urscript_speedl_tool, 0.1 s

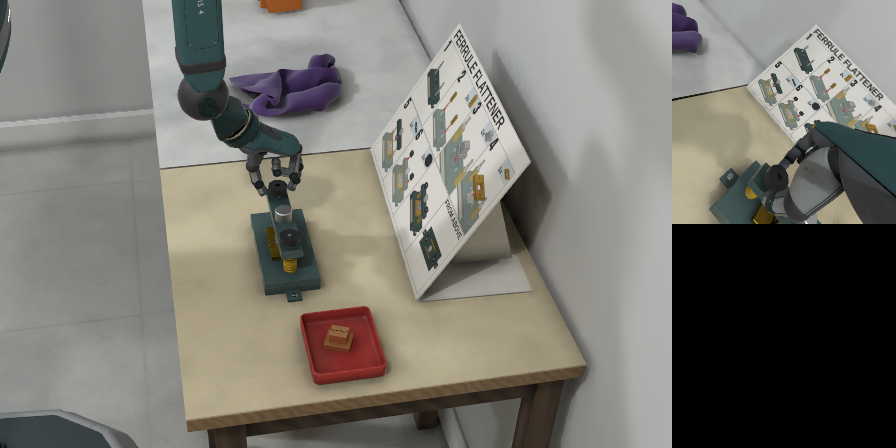R -79 1026 1341, 0 100 0, 95 0 31, 20, tips 16 23 124, 15 71 125, 6 45 63. Base. Camera 1129, 1 64 77, 100 -2 0

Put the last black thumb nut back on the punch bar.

speedl(in_tool([-0.001, -0.006, -0.004, 0.00, 0.00, 0.00]), a=5)
rq_move(177)
set_thumb([0.000, 0.000, 0.000])
set_index([0.000, 0.000, 0.000])
set_middle([0.000, -0.007, 0.021])
set_base([0.000, 0.000, 0.00])
